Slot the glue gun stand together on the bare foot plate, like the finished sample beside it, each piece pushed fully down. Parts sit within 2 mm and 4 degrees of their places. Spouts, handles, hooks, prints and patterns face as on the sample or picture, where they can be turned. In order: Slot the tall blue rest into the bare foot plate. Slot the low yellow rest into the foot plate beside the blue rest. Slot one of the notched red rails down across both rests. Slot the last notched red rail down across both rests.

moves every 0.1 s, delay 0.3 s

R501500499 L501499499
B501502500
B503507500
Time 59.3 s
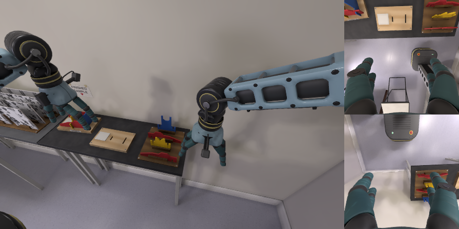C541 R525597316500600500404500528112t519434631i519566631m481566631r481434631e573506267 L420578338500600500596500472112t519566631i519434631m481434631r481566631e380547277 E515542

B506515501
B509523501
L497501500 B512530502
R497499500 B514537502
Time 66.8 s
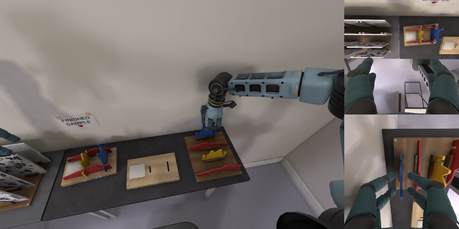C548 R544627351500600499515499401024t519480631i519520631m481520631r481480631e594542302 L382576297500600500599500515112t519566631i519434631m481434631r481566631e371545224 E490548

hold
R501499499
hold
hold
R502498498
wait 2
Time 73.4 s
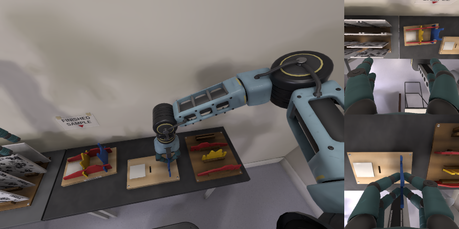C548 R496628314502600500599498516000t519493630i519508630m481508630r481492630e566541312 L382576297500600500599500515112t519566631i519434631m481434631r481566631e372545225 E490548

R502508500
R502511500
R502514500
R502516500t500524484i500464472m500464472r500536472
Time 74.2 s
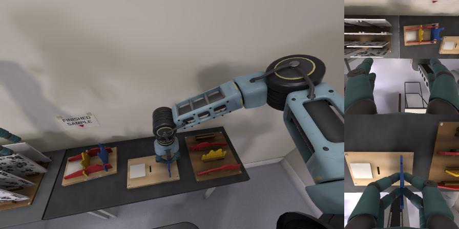C547 R496631315502600501599498516000t519493629i519508630m481508630r481493630e564543314 L382577297500600500599500515112t519566631i519434631m481434631r481566631e372545226 E490548

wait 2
R502511500
R502513500
R502515500
R502515500
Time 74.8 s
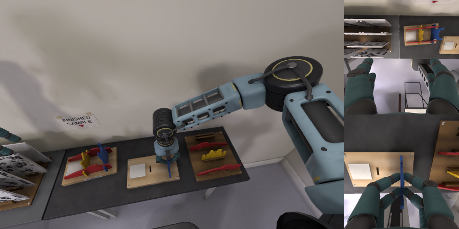C547 R496632315502600500599498516000t519493629i519508630m481508630r481493630e564544314 L382577297500600500599500515112t519566631i519434631m481434631r481566631e372545226 E490548

hold
R503514500
hold
hold
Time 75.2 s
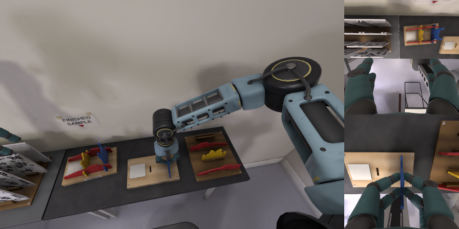C547 R496633315502600500599498516000t519493629i519508630m481508630r481493629e564545314 L382577297500600500599500515112t519566631i519434631m481434631r481566631e372545226 E490548

R503510500t500513494i500479489m500480489r500520489
R503506500t500501500i500501500m500500501r500500501
R503503500t500498500i500502500m500502500r500498500
R502500500t500496500i500504500m500504500r500496500
R502494499t500496500
R501486498r500497500
R502473498500501500500t500499500e504485498
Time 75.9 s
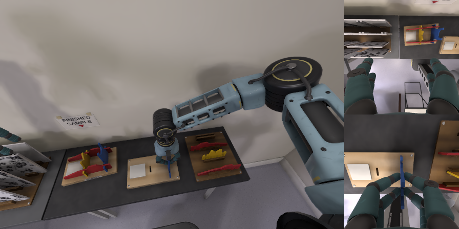C548 R497633315502600500599498517003t519492629i519511631m481510630r481491630e564544313 L382577297500600500599500515112t519566631i519434631m481434631r481566631e372545225 E490548

R503464499500504500500t500498500i500503500m500503500r500497500e507478496
R506461500500511500500t500497501m500503501r500497501e511478495
R509463501500517501500t500496501m500503501r500497501
R515468502500521500500t500497501i500502500m500502501
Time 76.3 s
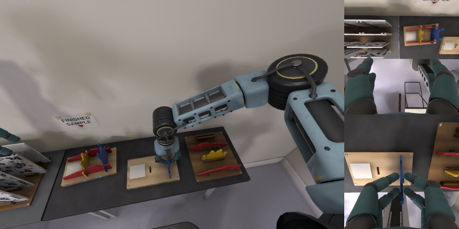C548 R497629314502600500599498516009t519488629i519513630m481512630r481488630e565542312 L382576297500600500599500515112t519566631i519434631m481434631r481566631e372545224 E490548

R520473503500523500500t500498501i500501501r500498501
R526480503500523500500
R530485504501524500500m500501500
R533491504500524500500
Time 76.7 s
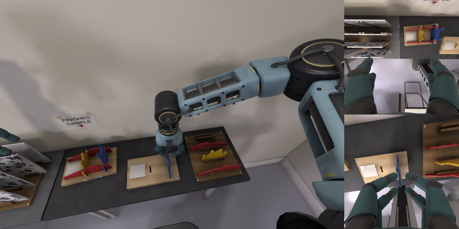C548 R499615315502600500600498499015t519485630i519516630m481515631r481485631e571534310 L382576297500600500599500515112t519566631i519434631m481434631r481566631e372545225 E490548

R534495505500524500500
R534500505500523500500
R533502505500523500500
R533504505500523500500e527501486
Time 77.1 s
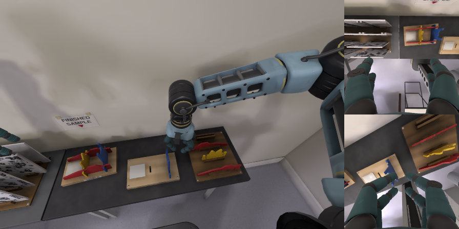C548 R509609316501600501595499470017t519483631i519516631m481516631r481484631e581531306 L382576297500600500599500515112t519566631i519434631m481434631r481566631e372545225 E490548

R533505505501523500500
R533507505501523500500
R533508504500524500500
R533510505500524500500
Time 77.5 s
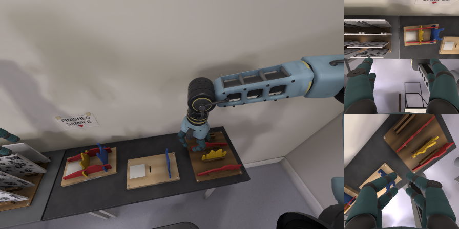C548 R520610318501600500583499444017t519483631i519516631m481516631r481484631e591532301 L382576297500600500599500515112t519566631i519434631m481434631r481566631e371545225 E490548

R532512505500523500500
R531514504500523500500
R529517503500523500500
R526520503500524500500e517517487
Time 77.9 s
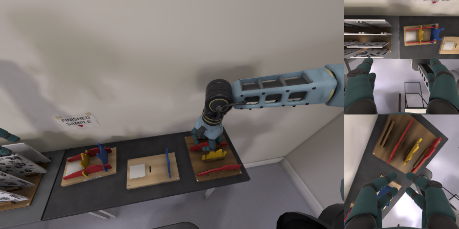C548 R532612320500600500564500423017t519483631i519516631m481516631r481484631e601534295 L382576297500600500599500515112t519566631i519434631m481434631r481566631e371545225 E490548

R524523503500523500500
R519527503501522500500
R515530502501519500500e504519497
R509531501500513500500e501517501
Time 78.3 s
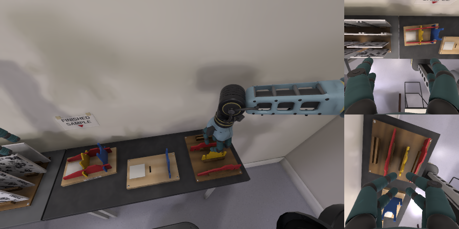C548 R542618321500600500539500408017t519483631i519516631m481516631r481484631e608539290 L382576297500600500599500515112t519566631i519434631m481434631r481566631e371545225 E490548

R504530499
R501524499
R500518499
R501510499501500500500
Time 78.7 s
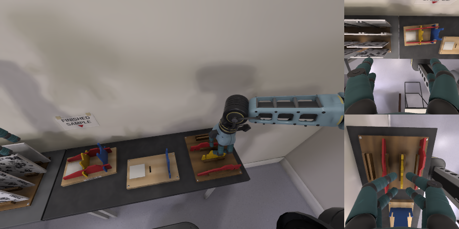C548 R547629322500600500516500401017t519483631i519516631m481516631r481484631e610546288 L382576297500600500599500515112t519566631i519434631m481434631r481566631e371545225 E490548

R501504499
hold
hold
hold
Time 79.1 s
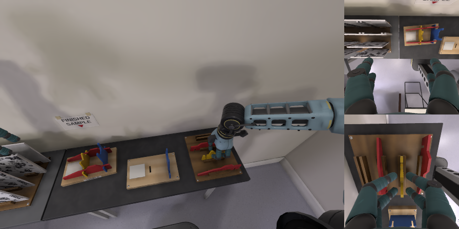C548 R548636322500600500515500401017t519483631i519516631m481516631r481484631e609548289 L382576297500600500599500515112t519566631i519434631m481434631r481566631e371545225 E490548

hold
hold
hold
R500500500
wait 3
R501501498t500505500i500494500m500496500r500505500
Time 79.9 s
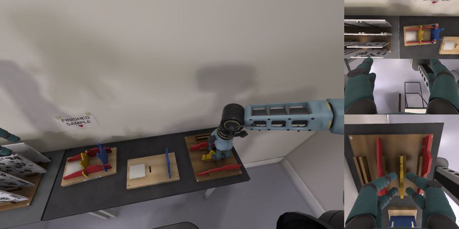C548 R548636322500600501515501401017t519483631i519516631m481516631r481484631e609548289 L382576297500600500599500515112t519566631i519434631m481434631r481566631e371545225 E490548

R501501498499500500500
Rt500505500i500494500m500496500r500506500
Rt500505500i500494500m500496500r500506500
R500500499t500505500i500494500m500496500r500506500
R500499499t500505500i500499500m500496500r500506500
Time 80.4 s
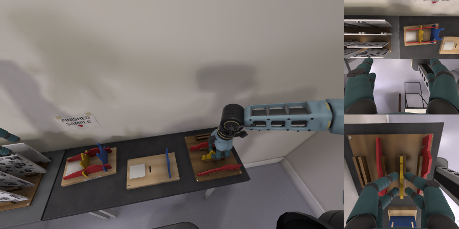C548 R548636322500600500515500401008t519488631i519512631m481514631r481487631e609548289 L382576297500600500599500515112t519566631i519434631m481434631r481566631e371545225 E490548

R500495499t500500499i500499499m500495500r500500499
R500489499t500511495i500481491m500485493r500516492
R501479499500499500500t500520488i500466478m500471481r500530480
R500470499500498500500t500528482i500459467m500463470r500540468
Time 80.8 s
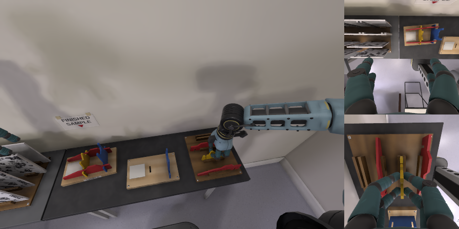C548 R548636322500600500515500401003t519491632i519510633m481511631r481492632e609548290 L382576297500600500599500515112t519566631i519434631m481434631r481566631e371545225 E490548

R498460499500493500500i500460468m500464471
R495455498500487500500t500526483m500464472
R489452497500481500500
R482452496500478500500
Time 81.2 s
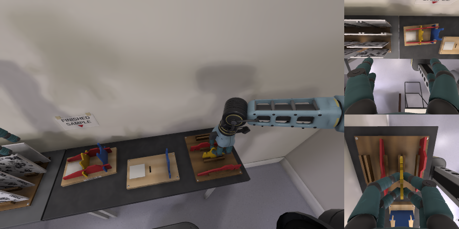C548 R547628322500600500516500401000t519493630i519508631m481508630r481493631e610547288 L382576297500600500599500515112t519566631i519434631m481434631r481566631e371545225 E490548

R474455495500477500500e485480513
R467460494500477500500e479478518
R460467492500476500500e472479523
R456474491500476500500e467481525
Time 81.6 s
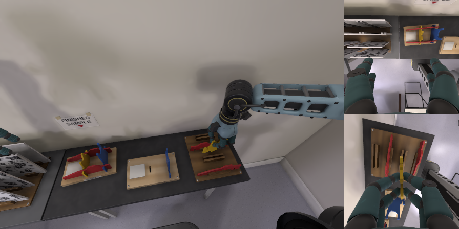C548 R543612322500600500538500407000t519493630i519508631m481508630r481493631e610542287 L382576297500600500599500515112t519566631i519434631m481434631r481566631e371545225 E490548

R453481490499477500500
R451486490499477500500
R449491490500477501500
R448495490500477501500
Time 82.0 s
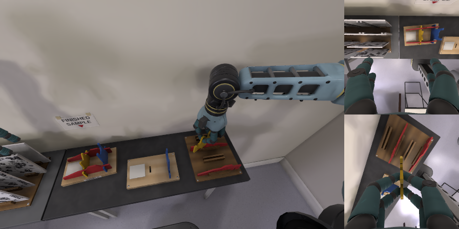C548 R529601319501600500563500422000t519493630i519508631m481508630r481493631e602535294 L382576297500600500599500515112t519566631i519434631m481434631r481566631e371545225 E490548

R449499490500477501500
R449503490500477501500
R450509490500477501500e451502515
R451514490500477501500e451505512
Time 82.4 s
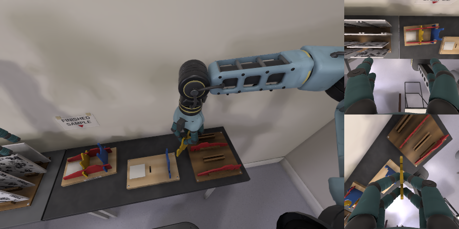C548 R511598316501600500582499443000t519493630i519508631m481508630r481493631e587531303 L382576297500600500599500515112t519566631i519434631m481434631r481566631e371545225 E490548

R454521491500477501500
R458528491500477501500
R464536493500477502500
R471542494501477502500
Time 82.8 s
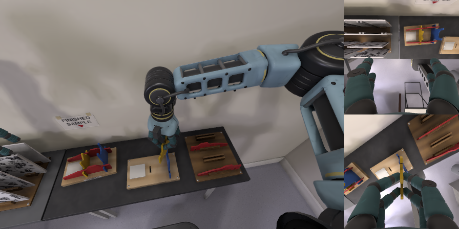C548 R493601314501600499595498468000t519493630i519508631m481508630r481493631e569531310 L382576297500600500599500515112t519566631i519434631m481434631r481566631e372545225 E490548

R480546496501477502500
R487546497501479501500
R493542498500484501500
R498537499500490501500
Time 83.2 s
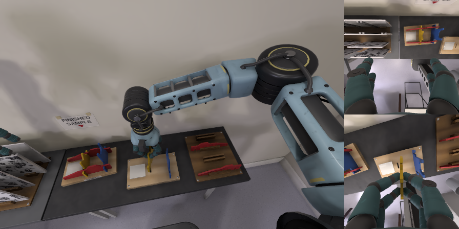C548 R480613312501600499600499496000t519493630i519508631m481508630r481493631e555538312 L382576297500600500599500515112t519566631i519434631m481434631r481566631e372545225 E490548

R500529500501495501500
R501520500
R502511499
hold
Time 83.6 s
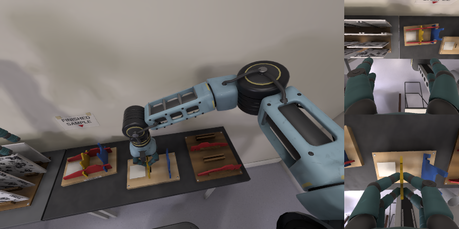C548 R477628311501600499599499514000t519493630i519508631m481508630r481493631e549546313 L382576297500600500599500515112t519566631i519434631m481434631r481566631e372545225 E490548

hold
hold
R501502500500500500500
R501504501499500499500
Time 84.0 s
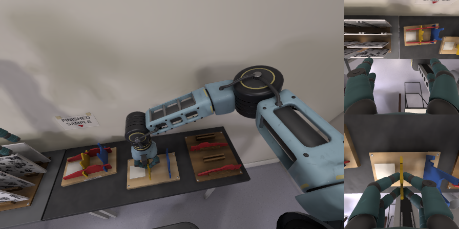C548 R477632311500600500599500515000t519493630i519508631m481508630r481493631e548549313 L382576297500600500599500515112t519566631i519434631m481434631r481566631e372545225 E490548

R501506501
R501505500
R501505499
R501505499
R502506499
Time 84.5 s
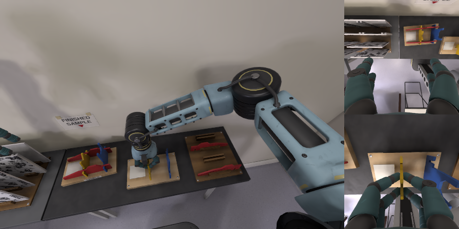C548 R477633312501600499599499515000t519493630i519508631m481508630r481493631e548550313 L382576297500600500599500515112t519566631i519434631m481434631r481566631e372545225 E490548

R502508499
R502511500
R502513500
R502516500
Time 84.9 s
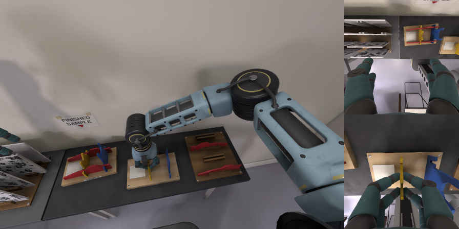C548 R477635312501600499599499515000t519493630i519508631m481508630r481493631e547551313 L382576297500600500599500515112t519566631i519434631m481434631r481566631e372545225 E490548

R502518499
R502520499
R502519500
R502516500
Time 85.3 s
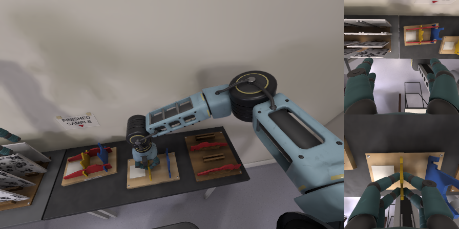C547 R477637312501600500599499515000t519493630i519508631m481508630r481493630e547552314 L382576297500600500599500515112t519566631i519434631m481434631r481566631e372545226 E490548

R502515500
hold
hold
R502511500t500520489i500468479m500471481r500530480
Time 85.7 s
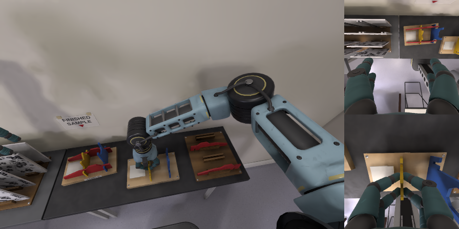C547 R476639313501600500599499515000t519493630i519508631m481508630r481493630e546553314 L382576297500600500599500515112t519566631i519434631m481434631r481566631e371545226 E490548

R502507500t500507497i500488495m500489495r500511495
R502504500t500499500i500501500m500501500r500499500
R502501500t500497500i500503500m500503500r500497500
R502496500t500495500i500505500m500505500r500495500
R502489499500501500500t500493500i500508499m500507500r500492500
R502476499500503500500t500493501m500506501r500493500
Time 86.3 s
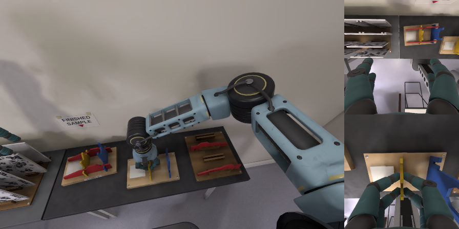C547 R477638312501600499599499515001t519492630i519509631m481509630r481492631e547553313 L382576297500600500599500515112t519566631i519434631m481434631r481566631e372545226 E490548

R504467499500507500500t500496501i500504500m500503501r500496500e507480501
R508462502500513500500t500499501e511476501
R512463504500518500500
R519466507500521500500i500499500
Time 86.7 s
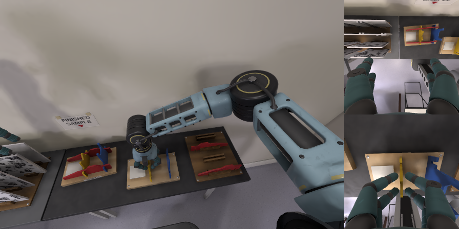C548 R477635311501600499599499514015t519485630i519516631m481516630r481485631e548551312 L382576297500600500599500515112t519566631i519434631m481434631r481566631e372545224 E490548

R525470509500522500500
R531477512500523500500
R535483513500523500500
R537490514500523499500
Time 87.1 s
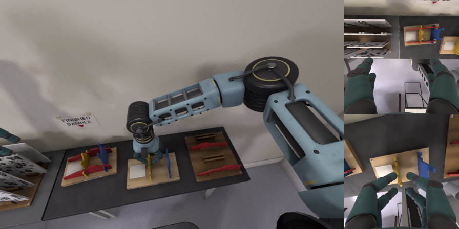C548 R481623313501600499600499495017t519484631i519517631m481517631r481484631e553543313 L382577297500600500599500515112t519566631i519434631m481434631r481566631e372545225 E490548

R538495515500523499500
R538499515500523499500
R539502515500523500500
R539504515500522500500
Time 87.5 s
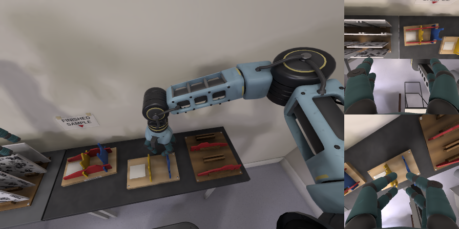C548 R492616317500600499594500467017t519484631i519517631m481517631r481484631e565539312 L382576297500600500599500515112t519566631i519434631m481434631r481566631e372545225 E490548

R539506515500522500500
R538508515501523500500
R538510514501523499500
R537511514500523499500e525501489
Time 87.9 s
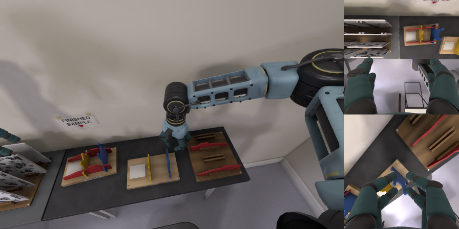C548 R505616323500600499582500442017t519484631i519517631m481517631r481484631e578539309 L382576297500600500599500515112t519566631i519434631m481434631r481566631e372545225 E490548

R537512514500523499500
R536514515500523500500
R535517514500522500500
R534521513500522500500
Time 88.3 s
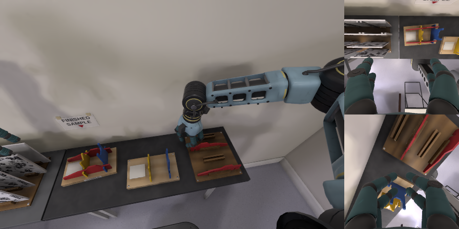C548 R518619328500600500562500422017t519484631i519517631m481517631r481484631e588540305 L382576297500600500599500515112t519566631i519434631m481434631r481566631e371545225 E490548

R531524511501522500500
R525529509501521500500
R519532507501518499500
R512532504500512500500
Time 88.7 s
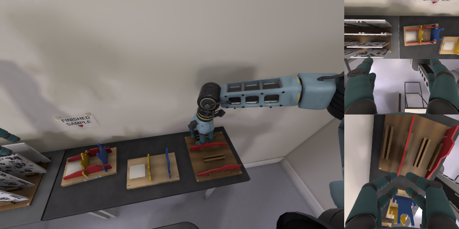C548 R531625333500600499539499408017t519484631i519517631m481517631r481484631e595542301 L382576297500600500599500515112t519566631i519434631m481434631r481566631e371545225 E490548

R506529501500506500500
R502523499
R501517499
R500510499
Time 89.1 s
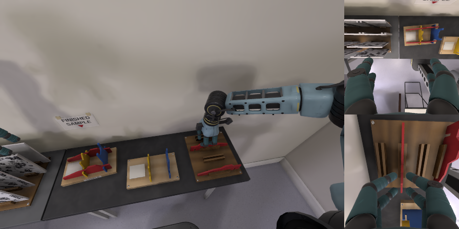C548 R538636336500600500517500401017t519484631i519516631m481517631r481484631e597547300 L382576297500600500599500515112t519566631i519434631m481434631r481566631e371545225 E490548

hold
hold
hold
R501499498
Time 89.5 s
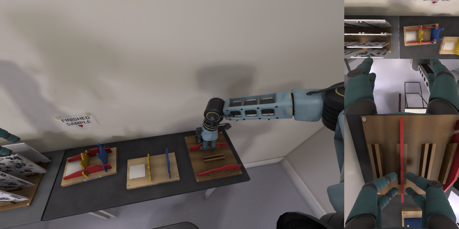C548 R539643336500600500515500401017t519484631i519516631m481517631r481484631e596550301 L382576297500600500599500515112t519566631i519434631m481434631r481566631e371545225 E490548

Rt500505500i500495500m500495500r500504500
R501500498
R501501498t500505500i500495500m500495500
Rt500505500i500495500m500495500r500504500
R500501499t500505500i500495500m500495500r500504500
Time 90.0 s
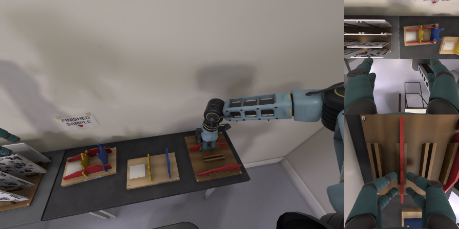C548 R538643336500600500515500401015t519485631i519516631m481516631r481484631e596550301 L382576297500600500599500515112t519566631i519434631m481434631r481566631e371545225 E490548

Rt500505500i500495500m500495500r500504500
R500499499t500500499i500500499m500499500r500504501
R501494499t500506497i500492496m500492496r500507497
R501488499t500517491i500476486m500476486r500522488
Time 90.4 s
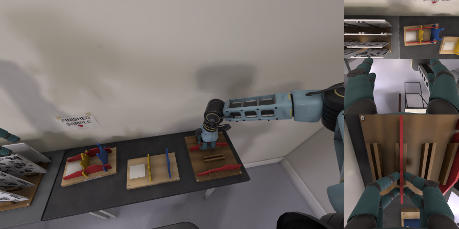C548 R538643335500600500515500401004t519490631i519510631m481510631r481489631e596551301 L382576297500600500599500515112t519566631i519434631m481434631r481566631e371545225 E490548

R501478499501499500500t500526484i500464474m500464473r500534475e504489497
R500471499501497500500t500527482i500461470m500461469r500536471e505485496
R499470498500490500500m500462470r500536472
R498473497500484500500t500526483
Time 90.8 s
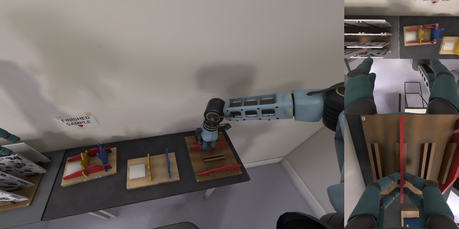C548 R538642335500600500515500401001t519492631i519509631m481509631r481492631e596550301 L382576297500600500599500515112t519566631i519434631m481434631r481566631e371545224 E490548

R497477496500479500500
R496480495500478500500
R495483494500477500500
R494483494500476500500
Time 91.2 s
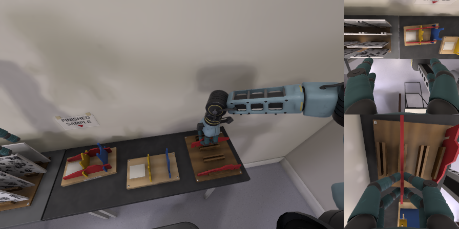C548 R538632335500600501525501403000t519493630i519508630m481508630r481493630e598545299 L382576297500600500599500515112t519566631i519434631m481434631r481566631e371545225 E490548

R493484493500476500500
R492485492500476500500
R491485491500476500500
R490486491500476500500
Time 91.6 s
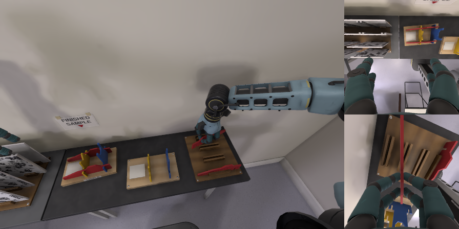C548 R536625334500600501551501414000t519493630i519508630m481508630r481493630e599543298 L382576297500600500599500515112t519566631i519434631m481434631r481566631e371545225 E490548

R489487491500477500500e494491503
R489488491500477500500
R489488491500477500500
R488488491500476500500
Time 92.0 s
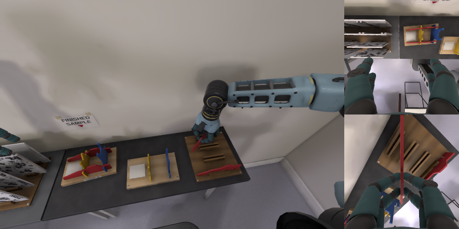C548 R533620331499600501574501433000t519493630i519508630m481508630r481493630e598541298 L382576297500600500599500515112t519566631i519434631m481434631r481566631e371545225 E490548

R488489491500476500500
R487490490500476500500
R486491491500476500500t500525484
R486491491500477500500
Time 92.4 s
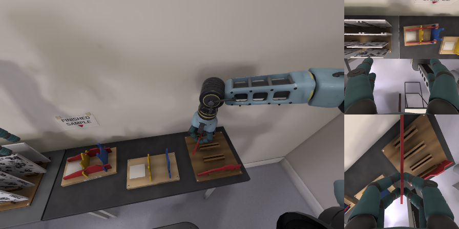C548 R528616328500600501590501456000t519493630i519508630m481508630r481493630e596539300 L382576297500600500599500515112t519566631i519434631m481434631r481566631e371545225 E490548

R486491492500477500500
R485492492500476500500
R485492492500476500500
R485493492500476500500
